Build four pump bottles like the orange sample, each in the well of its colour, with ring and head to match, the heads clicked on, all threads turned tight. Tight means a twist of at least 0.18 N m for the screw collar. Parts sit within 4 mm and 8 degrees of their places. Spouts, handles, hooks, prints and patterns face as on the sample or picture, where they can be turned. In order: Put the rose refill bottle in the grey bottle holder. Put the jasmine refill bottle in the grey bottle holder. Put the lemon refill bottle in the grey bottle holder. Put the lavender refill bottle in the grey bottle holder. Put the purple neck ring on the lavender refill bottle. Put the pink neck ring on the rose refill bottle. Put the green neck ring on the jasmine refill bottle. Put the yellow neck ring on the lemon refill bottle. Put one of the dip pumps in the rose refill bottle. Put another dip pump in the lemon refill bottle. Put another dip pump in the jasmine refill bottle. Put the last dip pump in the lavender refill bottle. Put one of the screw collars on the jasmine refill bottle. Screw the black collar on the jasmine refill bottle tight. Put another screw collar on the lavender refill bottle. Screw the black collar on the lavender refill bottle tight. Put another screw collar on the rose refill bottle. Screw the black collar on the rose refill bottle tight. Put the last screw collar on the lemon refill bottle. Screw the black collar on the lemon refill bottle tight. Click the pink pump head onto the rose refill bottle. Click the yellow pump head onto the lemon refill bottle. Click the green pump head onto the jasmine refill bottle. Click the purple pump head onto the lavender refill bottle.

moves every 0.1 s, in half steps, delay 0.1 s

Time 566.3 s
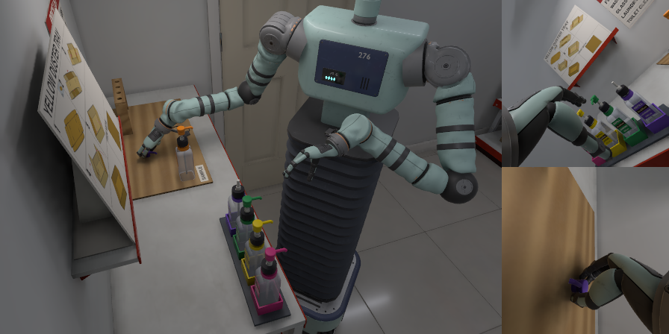C541 R409715518458586528444500417028t513519605i518560605m504560605e504671556 L536664430454584471574555539081t513510603i518414605m503411605e637661418

hold
hold
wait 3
R503482500499496498500t500495500i500505500m500505500
R503472500496492495500t500489500i500511500m500510500e489490515
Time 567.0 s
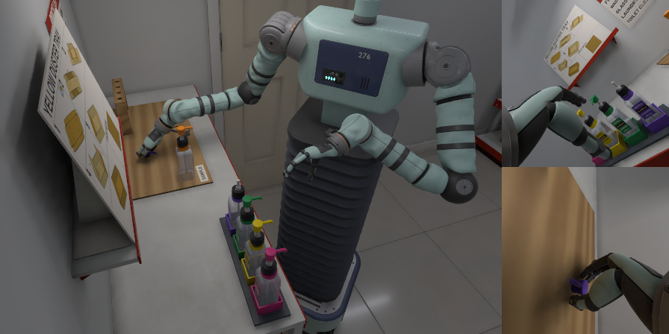C541 R409714517459587528444500417034t513516605i518562605m504563605e504671556 L536664430454584471574555539081t513510603i518414605m503411605e637661418

R501474502492484488500m500510500e476478527
R500476503490476482500
R498476504490472479500
R498476504492472478500
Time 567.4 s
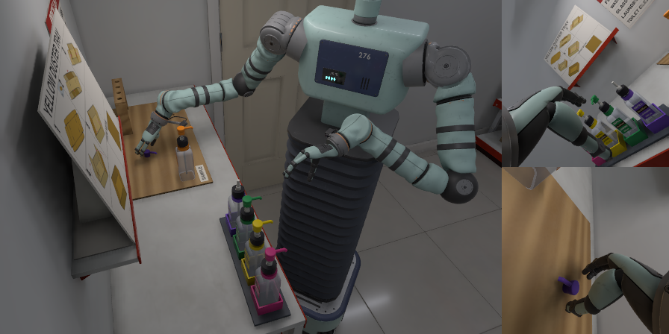C541 R409709517464592517457500410055t512506605i518573605m504573605e499666562 L536664430454584471574555539081t513510603i518414605m503411605e637661418

R497472503493472480500
R498470501493472480500
R498472501493472477500
R497474500496472477500
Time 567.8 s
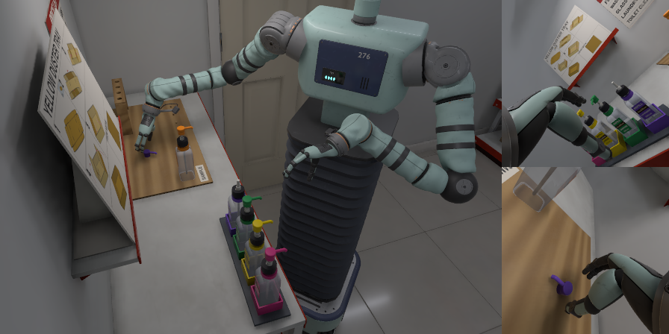C541 R408704518477597506477500403056t513505605i518573605m504573605e489657567 L536664430454584471574555539081t513510603i518414605m503411605e637661418

R497476500496472477500
R497480500497474479500
R499486498498478483500
R502492499499484487500
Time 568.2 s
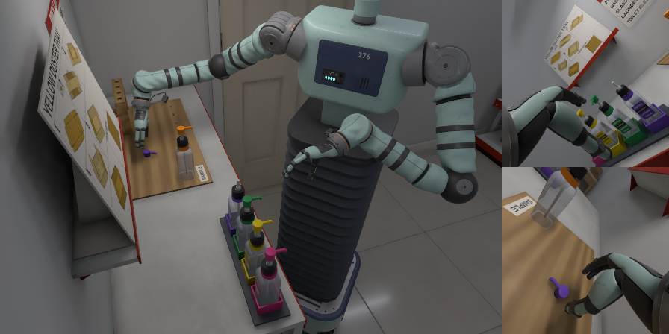C541 R408700518493600500498500400056t513505605i518573605m504573605e478650564 L536664430454584471574555539081t513510603i518414605m503411605e637661418

R502494499501488492500
R501496502502492493500
R501496502502496496500
hold
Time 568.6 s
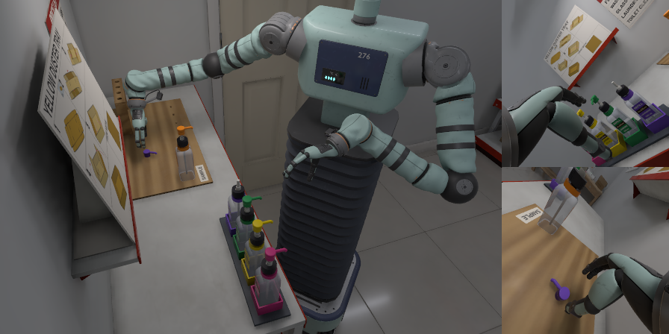C541 R408700518500600500507500400056t513505605i518573605m504573605e473647560 L536664430454584471574555539081t513510603i518414605m503411605e637661418

hold
R504516499500498500500t500505500i500495500m500495500
R503536497
R502546499500498500500t500505500i500495500m500495500
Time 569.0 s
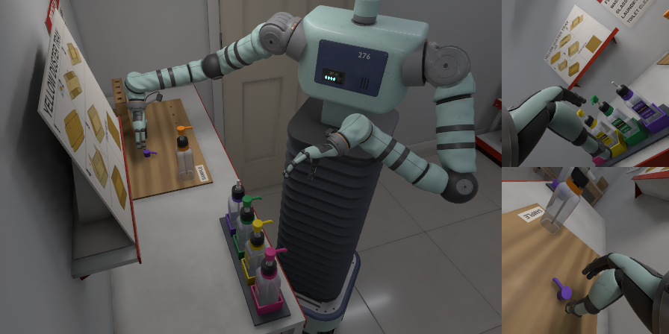C541 R408703517500600500508500400052t513507605i518571605m504572605e472647559 L536664430454584471574555539081t513510603i518414605m503411605e637661418

R503550500t500504500i500495500m500495500
R503544500t500504500i500495500m500495500
R503530500t500504500i500495500m500495500
R503514500t500504500i500495500m500495500
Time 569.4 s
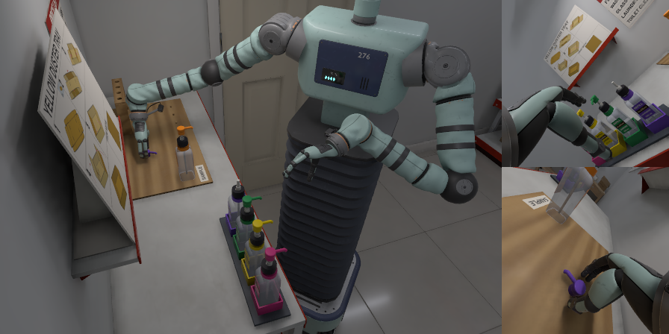C541 R408714517501600500508500400041t513512605i518565605m504565606e471651553 L535664430454584471574555539081t513510603i518414605m503411605e637661418

Rt500504500i500495500m500495500
Rt500504500i500495500m500495500
Rt500504500i500495500m500494500
Rt500505500i500495500m500494500
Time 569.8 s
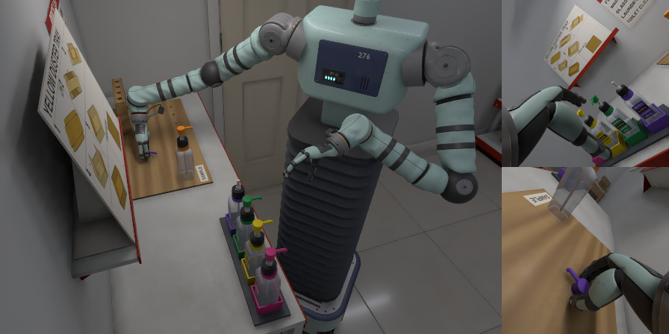C541 R408715517500600500508500400031t513516605i518559605m504560606e471651552 L536664430454584471574555539081t513510603i518414605m503411605e637661418

Rt500505500i500495500m500494500
Rt500505500i500495500m500494500
Rt500505500i500495500m500494500
Rt500505500i500494500m500494500
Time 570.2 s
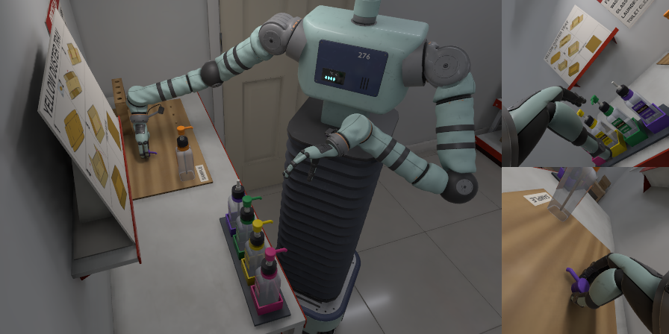C541 R408715517500600500508500400020t513521605i518554606m504553606e471651552 L536664430454584471574555539081t513510603i518414605m503411605e637661418

Rt500500499i500499500m500494500
R503496500t500504499i500497499m500499499
Rt501509498i500495498m500499498
Rt501512497i500494498m500499498
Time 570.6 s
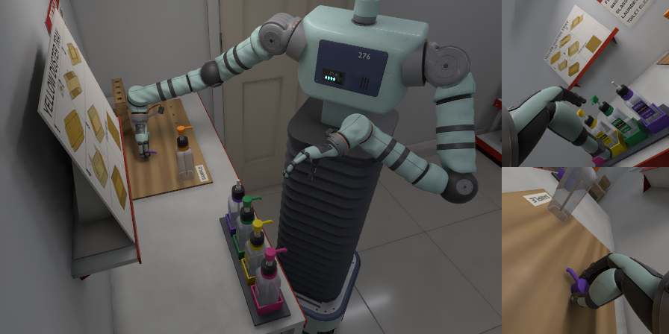C541 R408715517500600500508500400017t513521605i518552606m504550606e471651552 L536664430454584471574555539081t513510603i518414605m503411605e637661418

Rt500510498i500495499
Ri499494498m500497499
hold
R503494500t501509498i499493498m500496499
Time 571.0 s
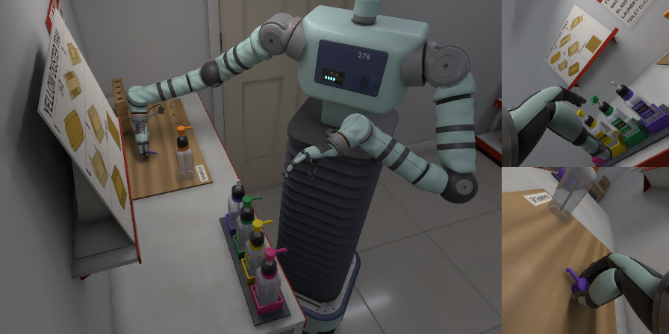C541 R408715517500600500508500400016t512523604i518552606m503550605e471651552 L536664430454584471574555539081t513510603i518414605m503411605e637661418

R503480500500498500500
R505466496
R513456478498494501500t501510498
R523450459498490501500
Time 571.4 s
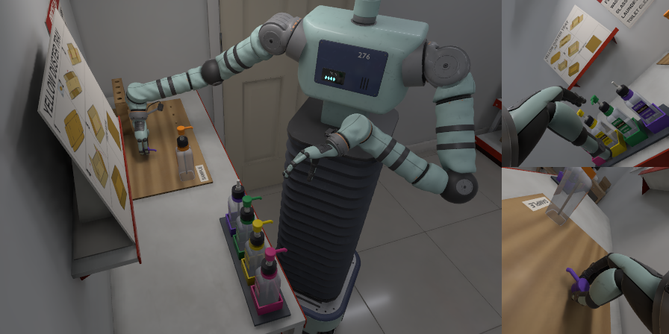C541 R408710516500600500510500400016t513523604i517552606m503550606e472650554 L535664430454584471574555539081t513510603i518414605m503411605e637661418

R532446440500490500500t501511497i500492497
R539444426499492498500t501512497m500496498
R543446422499492498500
R549450420499492498500e498502494
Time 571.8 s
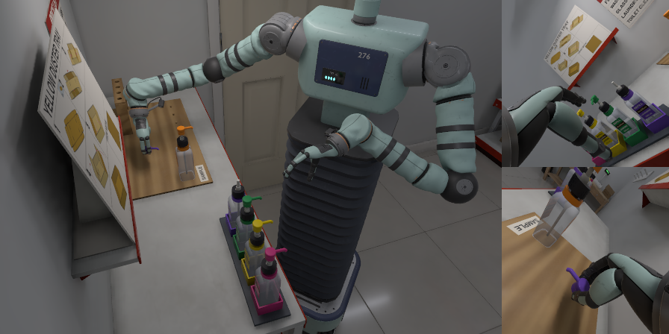C541 R415699502500600500517500401015t513523604i518552605m503550605e473650557 L536664430454584471574555539081t513510603i518414605m503411605e637661418

R552452420499492498500e496504490
R555452420499494498500e492500488
R558454423499494498500e491498487
R560454426497494500500e490496482
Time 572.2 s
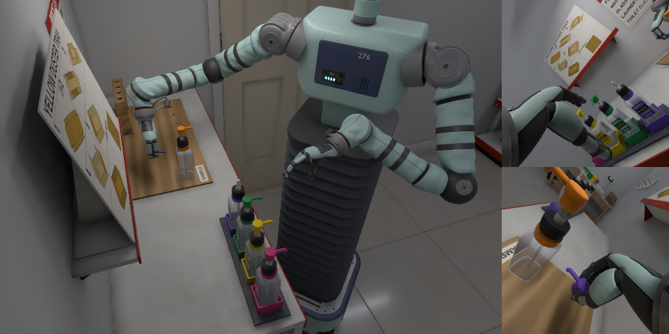C541 R426689484500600500522500402015t513523604i518552605m503550605e472650556 L535664430454584471574555539081t513510603i518414605m503411605e637662418

R563454426497494500500e487496479
R564454428500494500500e485496473
R567456431499494498500
R571458432499494498500
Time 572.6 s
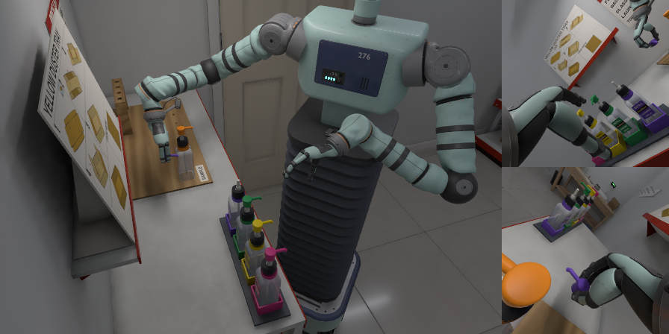C541 R440680468499600500527500404015t513523604i518552605m503550605e469649551 L536664430454584471574555539081t513510603i518414605m503411605e637661418

R575458434499494498500
R575458437499494498500e484498458
R578460440499494498500e486500451
R582460442497494500500e485496449
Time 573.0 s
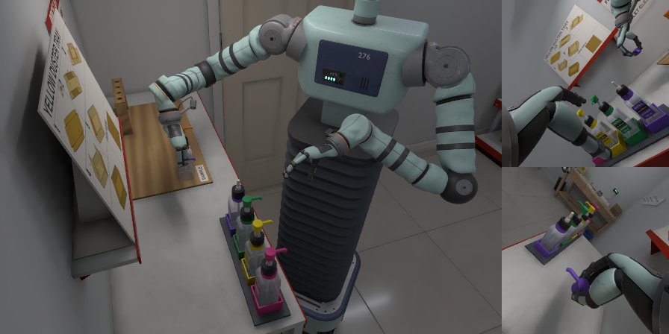C541 R456671453500600500531500405015t513523604i518552605m503550605e465647543 L535664430454584471574555539081t513510603i518414605m503411605e637661418

R584460445497492500500e485494447
R584462448500492500500e488496441
R587464451500492500500e492496436
R588468452499492498500e497498433 L501498504
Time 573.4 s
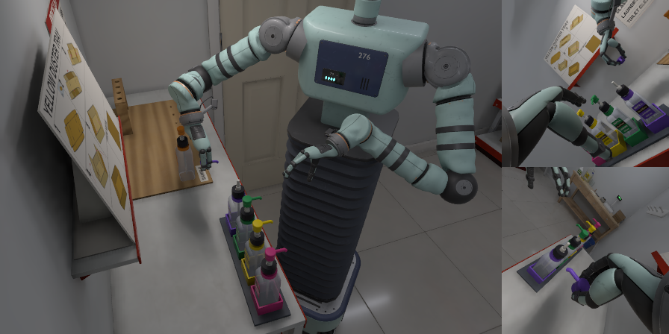C541 R474664441499600500536500407015t513523604i518552605m503550605e462646531 L535664430454584471574555539081t513510603i518414605m503411605e637662418

R588472458499492498500e500500433 L486498517
R580478464499490498500e504500438 L470498529500502500500
R560490474499490498500e507504454 L465498533500504500500
R536498487499490498500e509506471 L468496530
